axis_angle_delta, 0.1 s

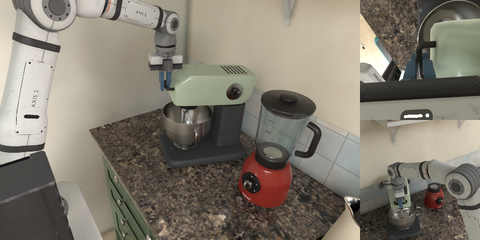R 196 -501 300, 0 1 -100, -32 -95 -1, 11. Camera -518 -60 690, 69 -49 -54, -57 -82 3

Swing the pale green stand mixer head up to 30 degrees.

position: -0.4 -1.2 3.7; rotation: -0.93 0.36 -0.12 0.6; gripper: 0.0
